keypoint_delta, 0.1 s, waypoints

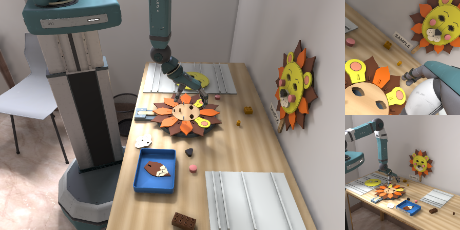R 73 587 822, 0 100 0, 98 0 -20, 96, tips 16 -12 123, 24 106 124, 6 104 126. Base. Camera 695, 0 62 78, 100 0 0

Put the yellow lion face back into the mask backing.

R504501506506499497492499500t499511501i500492501m500494499 B500500500
